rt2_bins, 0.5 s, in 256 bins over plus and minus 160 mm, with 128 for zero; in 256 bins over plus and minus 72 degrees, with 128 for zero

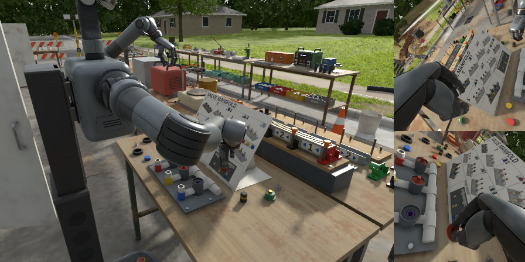R 431 -241 156, 0 0 -100, 54 84 0, 4, tips 17 35 123, 24 55 124, 6 56 124, -14 43 57. L 462 299 491, -1 1 -100, -76 66 1, 19, tips 17 -29 124, 25 -65 124, 6 -65 125, -13 -40 67. Base. Camera -114 -903 665, 49 78 -39, 85 -53 0

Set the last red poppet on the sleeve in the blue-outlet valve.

0 68 175 109 128 128 147 255 128 128 128 128 129 128 128 128 128 128 128 128 128 128 128 128 128 128 202 128 128 128 128 128 128 128 128 128 128 128 128 128 128 128
